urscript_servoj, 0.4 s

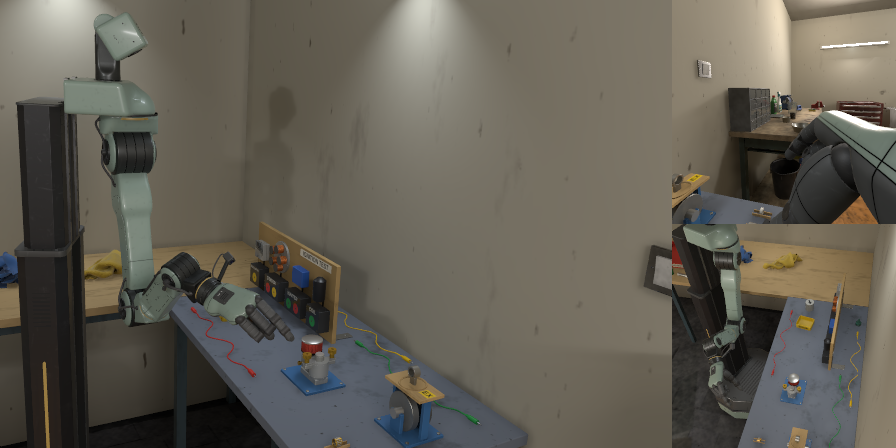R joints 66 8 122 29 -63 17, 441 -468 258, 72 -8 -69, 26 -89 38, 66, tips 20 -4 149, 20 111 150, 7 52 90, -14 49 80. Torso joints 655. Base. Camera 300 -1745 830, 19 95 -24, 98 -18 7
servoj([1.1599, 0.1330, 2.1247, 0.5038, -1.1075, 0.3051])
rq_move(109)
set_thumb([0.020, -0.004, 0.149])
set_index([0.020, 0.111, 0.150])
set_middle([0.007, 0.052, 0.090])
set_ring([-0.014, 0.049, 0.080])
set_torso([0.655])
set_base([0.000, 0.000, 0.0000])

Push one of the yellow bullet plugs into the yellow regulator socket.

servoj([1.0221, 0.1103, 2.1001, 0.6208, -1.0684, 0.0805])
rq_move(161)
set_thumb([0.020, 0.013, 0.145])
set_index([0.020, 0.094, 0.138])
set_ring([-0.014, 0.048, 0.080])
set_base([0.000, 0.000, -0.0001])
